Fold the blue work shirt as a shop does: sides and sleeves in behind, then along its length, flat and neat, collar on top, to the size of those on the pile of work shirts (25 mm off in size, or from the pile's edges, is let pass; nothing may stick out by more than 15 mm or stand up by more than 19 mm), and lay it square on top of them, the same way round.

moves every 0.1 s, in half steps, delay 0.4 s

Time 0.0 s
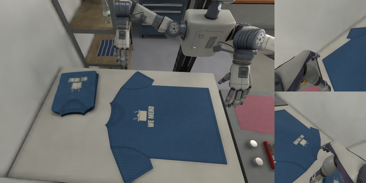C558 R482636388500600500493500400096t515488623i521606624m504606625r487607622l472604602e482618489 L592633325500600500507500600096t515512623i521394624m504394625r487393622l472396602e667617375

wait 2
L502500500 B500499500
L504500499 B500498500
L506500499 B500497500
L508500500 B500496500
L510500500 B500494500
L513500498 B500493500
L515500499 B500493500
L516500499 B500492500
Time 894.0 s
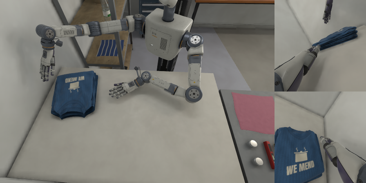C558 R371664391513598512452517414029t555604574i527643597m504654602r483645597l460623585e419646467 L464716380445583490571553547030t555396575i527356597m504346602r482355597l460377585e582687356

L480482539499506496500
L475480542497506495500e454486503
L470478547497506495500e446482505
L463478550497508495500e439480510
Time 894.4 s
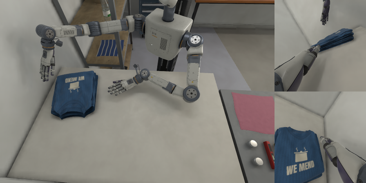C558 R371664391513598512452517414029t555604574i527643597m504654602r483645597l460623585e419646467 L462713385446584490573552545030t555396575i527356597m504346602r482355597l460377585e578687356

L457482550495508493500
L451488549495510493500
L441492549496510491500
L431496547494512491500e424478532
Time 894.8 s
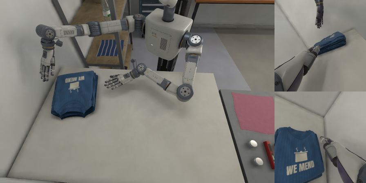C558 R371664391513598512452517414029t555604574i527643597m504654602r483645597l460623585e419646467 L457709394449585491576550541030t555396575i527356597m504346602r482355597l460377585e568684357

L424498544494512491500e423470535
L422498541496512491500e427472540
L427498536496512491500e435474540
L437498528495510493500e445480538
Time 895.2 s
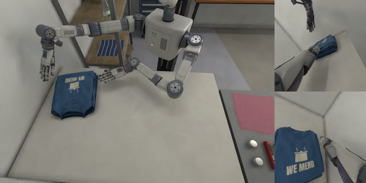C558 R371664391513598512452517414029t555604574i527643597m504654602r483645597l460623585e419646467 L445707405454588492582546533030t555396575i527356597m504346602r482355597l460377585e553681361

L452498515495508495500e461484529
L465502509497506495500e473486521
L476514505498504498500
L483526503
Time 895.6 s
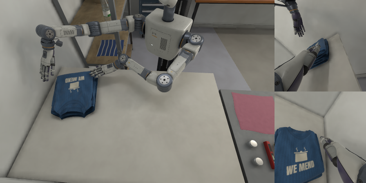C558 R371664391513598512452517414029t555604574i527643597m504654602r483645597l460623585e419646467 L429707413460591492588541524030t555396575i527356597m504346602r482355597l460377585e538674370

L487532502
L489532502
L494520501
hold
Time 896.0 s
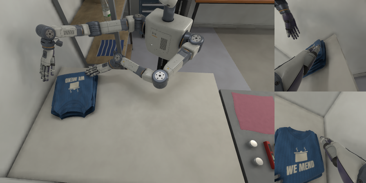C558 R371664391513598512452517414029t555604574i527643597m504654602r483645597l460623585e419646467 L422709415462592492590538519030t555396575i527356597m504346602r482355597l460377585e531672375

L502502500
Lm500500499
L500502500
L498502500
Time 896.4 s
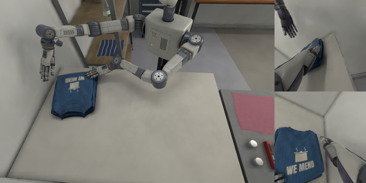C558 R371664391513598512452517414029t555604574i527643597m504654602r483645597l460623585e419646467 L420713416462592492590539519030t555396575i527356597m504346602r482355597l460377585e530676377

L500506500m500500499
L500508500m501500499
Lm501500498
Li500501500m501500498
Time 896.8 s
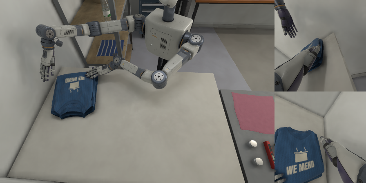C558 R371664391513598512452517414029t555604574i527643597m504654602r483645597l460623585e419646467 L420714416462592492590539520029t555396575i527356597m504348604r482355597l460377585e530676377

Lm500500497
L500504500m500499496
Lm500497493
L500504500m500498495
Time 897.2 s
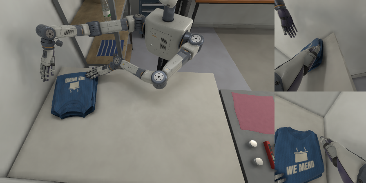C558 R371664391513598512452517414029t555604574i527643597m504654602r483645597l460623585e419646467 L420714416461592492590540519029t555396575i527356597m504348604r482355597l460377585e530676377

Lm500498498
Lm500498500
Lm500502505r500501501
Li499501502m500502504l500500499
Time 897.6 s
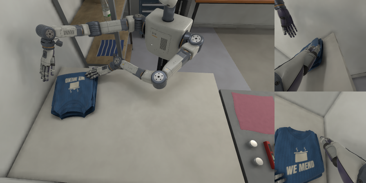C558 R371664391513598512452517414029t555604574i527643597m504654602r483645597l460623585e419646467 L420715416462592492590539520030t555396575i527356596m504345598r482355597l460377585e530677377

Lm500503504
Lm500502503
Li500502502m500502503r500501502
L502502500i500502502m500502503l500500501
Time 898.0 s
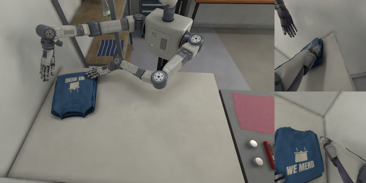C558 R371664391513598512452517414029t555604574i527643597m504654602r483645597l460623585e419646467 L420715416462592492590539520031t555396575i527356596m504344599r482355597l460377585e530677377

L504504499r501502502
L504504499m500502502
L504504499r501501500
L506504499i501501502m500502502
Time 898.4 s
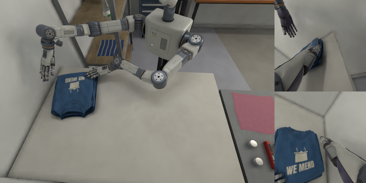C558 R371664391513598512452517414029t555604574i527643597m504654602r483645597l460623585e419646467 L420715416461592492590540519030t555396575i526357597m504346601r482355597l460377584e530677377

L506504499m500502502
L506502499r499501501
L506504499i500502502m500503502
L506504499
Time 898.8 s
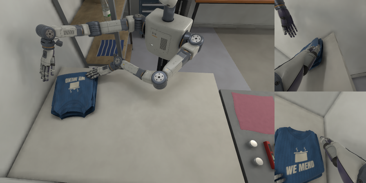C558 R371664391513598512452517414029t555604574i527643597m504654602r483645597l460623585e419646467 L421715416461592492590540519030t555396575i526356596m504346601r483355597l460377585e531677377

L506504499i500502502
hold
Lm500502503
hold
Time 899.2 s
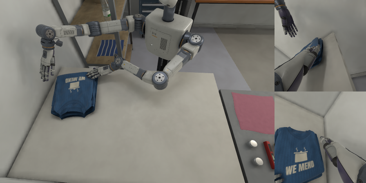C558 R371664391513598512452517414029t555604574i527643597m504654602r483645597l460623585e419646467 L422715416461592492590540519030t555396575i527356597m504347601r483355597l460377585e532677376

hold
Li499503502r499501502
L500508498
L500510498
Li500502502m500502503
L500508498i500502503
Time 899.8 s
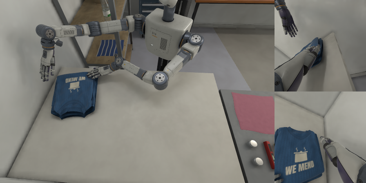C558 R371664391513598512452517414029t555604574i527643597m504654602r483645597l460623585e419646467 L423715416461592492590540519029t555396575i527356597m504347602r482355597l460377585e532677376

L500510498
hold
L502508498r500502502
L504510499i500503504
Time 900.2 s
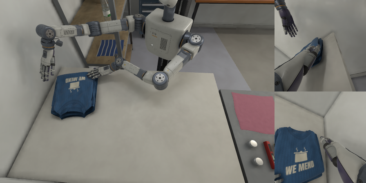C558 R372664391513598512452517414029t555604574i527643597m504654602r483645597l460623585e419646467 L423715416461592492590540519030t555396575i527356596m504346602r482355597l460377585e532678376

L505510497
L505510497m500504504
L504510499
L506510499i500504504
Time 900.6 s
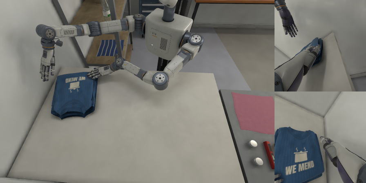C558 R371664391513598512452517414029t555604574i527643597m504654602r483645597l460623585e419646467 L423716416460591491589541519030t555396575i527356596m504346601r482355597l460377585e533678376

Li500504505m500504505l500501500
L507510497i500505505r500503503
L506510499m500505505
L506510499
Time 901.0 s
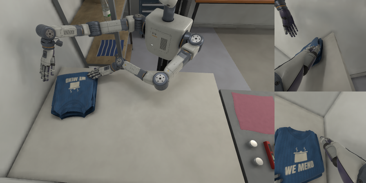C558 R371664391513598512452517414029t555604574i527643597m504654602r483645597l460623585e419646467 L424716416460591491589541519030t555396575i527356596m504346601r482354597l460377585e533678375

Lm500505505r499503503l499501501
Ll499501502
Ll500501502
Lr499503504l500500501
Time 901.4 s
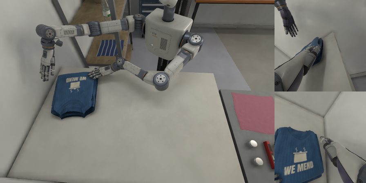C558 R371664391513598512452517414029t555604574i527643597m504654602r483645597l460623585e419646467 L425716416460591491589541519030t555396575i527356596m505346601r483355597l460377585e534679375

L500500500500500500500i499505505m500505506
L500494500500500498500
L502486498503498495500
L502474498i500502503m500503503r500501501l500500499
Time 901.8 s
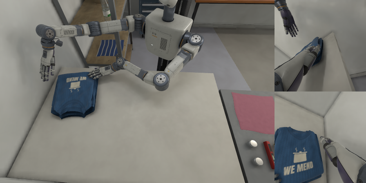C558 R371664391513598512452517414029t555604574i527643597m504654602r483645597l460623585e419646467 L425716416460591491589541519030t555396575i527356596m505346601r482355597l460378586e534679375

L502464500501500496500m500502501
L502466500500500498500i500498499m500499499r500498498
L502476498502498502500i500497497m500496496r500498497
L516488491503494505500i500497497m500496496
